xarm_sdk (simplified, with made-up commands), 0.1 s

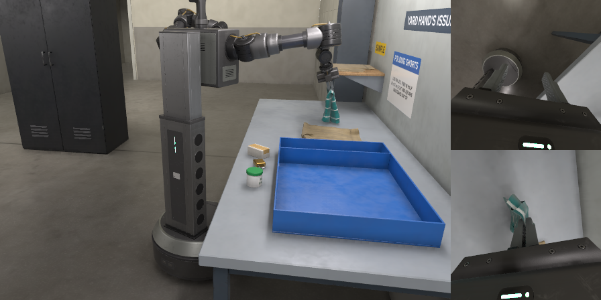R 507 -534 996, 34 -16 -93, 36 -89 29, 3. L 496 202 1027, 0 0 -100, 73 -69 0, 70. Base. Camera -1432 -1216 1359, 76 55 -34, 58 -81 0
right.set_servo_cartesian([507.4, -534.3, 996.3, 162.8, -14.0, 26.2])
right.set_gripper_position(26)
left.set_servo_cartesian([496.4, 201.5, 1027.1, -180.0, -0.3, 46.5])
left.set_gripper_position(538)
base.move(0.0, 0.0, 0.0)

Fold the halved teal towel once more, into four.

right.set_servo_cartesian([501.0, -523.2, 988.0, 161.4, -14.1, 26.5])
right.set_gripper_position(2)
left.set_servo_cartesian([496.5, 201.8, 1027.0, -180.0, -0.3, 46.5])
